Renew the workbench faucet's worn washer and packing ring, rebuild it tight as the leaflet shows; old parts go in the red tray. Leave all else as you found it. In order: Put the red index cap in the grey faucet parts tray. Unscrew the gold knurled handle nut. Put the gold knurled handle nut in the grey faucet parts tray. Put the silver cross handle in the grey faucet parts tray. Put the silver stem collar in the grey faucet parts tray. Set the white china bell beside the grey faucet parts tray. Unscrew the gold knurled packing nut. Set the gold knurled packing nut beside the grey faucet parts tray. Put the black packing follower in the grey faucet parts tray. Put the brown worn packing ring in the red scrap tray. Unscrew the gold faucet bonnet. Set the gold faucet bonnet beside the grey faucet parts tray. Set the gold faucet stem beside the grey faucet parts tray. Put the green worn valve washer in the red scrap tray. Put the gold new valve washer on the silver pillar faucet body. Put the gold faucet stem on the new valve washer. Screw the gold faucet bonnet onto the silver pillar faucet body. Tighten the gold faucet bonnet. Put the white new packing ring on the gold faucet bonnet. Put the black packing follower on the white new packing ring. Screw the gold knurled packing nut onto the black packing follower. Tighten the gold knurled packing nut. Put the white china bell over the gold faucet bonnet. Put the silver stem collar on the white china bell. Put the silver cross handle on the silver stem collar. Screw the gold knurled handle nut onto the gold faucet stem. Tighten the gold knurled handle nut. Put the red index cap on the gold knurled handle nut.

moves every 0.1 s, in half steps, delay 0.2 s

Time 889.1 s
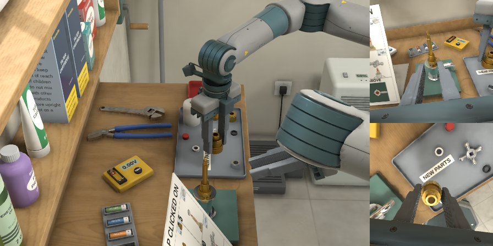C540 R515723490500600500574500568042e579652546 L532700445409542504504500600026e547625389

R498386478500470500500
R497372462500464500500
R494370445500462500500
R490380425500460500500
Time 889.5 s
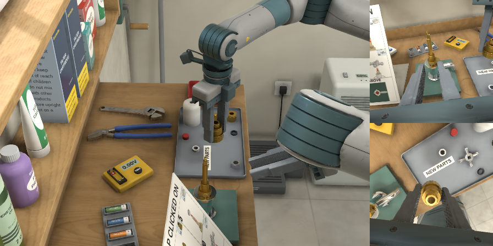C540 R514710489500600500564500577042e579646544 L532700445409542504504500600026e547625389

R485394407500460500500
R483414390502460500500
R480434376502462500500
R481458368500462500500
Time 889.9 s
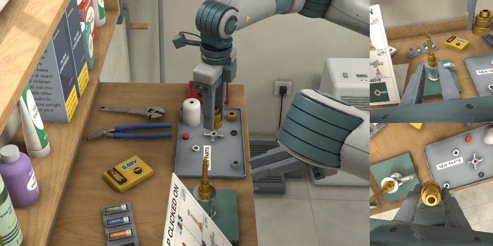C540 R512691477500600500546500589042e576636534 L532700445409542504504500600026e547625389

R479480366500460500500
R482500380500460502500
R486518401500462502500
R491536435500466502500
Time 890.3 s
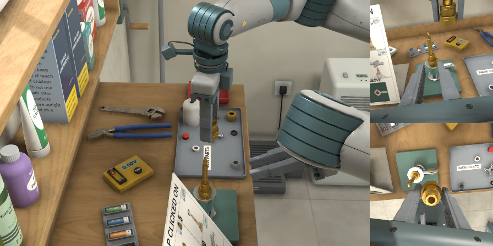C540 R508685456501600500525499597042e570632515 L532700444409542504504500600026e547625389

R497550466498472500500
R501556488500482500500
R502554496500490500500
R502536498
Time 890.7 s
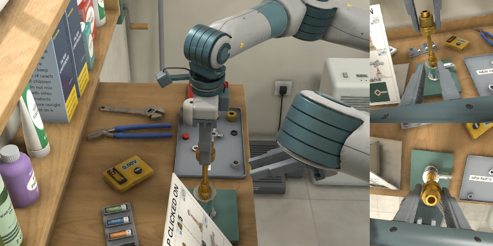C540 R506691446500600500507500600042e567635504 L532700444409542504504500600026e547625389

hold
hold
R504498500
hold
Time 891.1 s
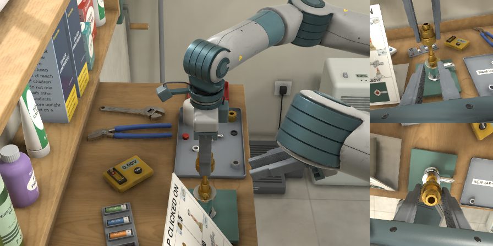C540 R506697446500600501504499600042e566639505 L532700444409542504504500600026e547625389

hold
hold
hold
hold
R504496502
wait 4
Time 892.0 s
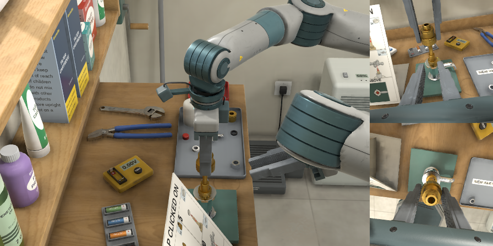C540 R507698446500600501505499600042e566640505 L532700444409542504504500600026e547625389

hold
R502498500
R502502500
R502506500
R502510500
R502510500
R504512500
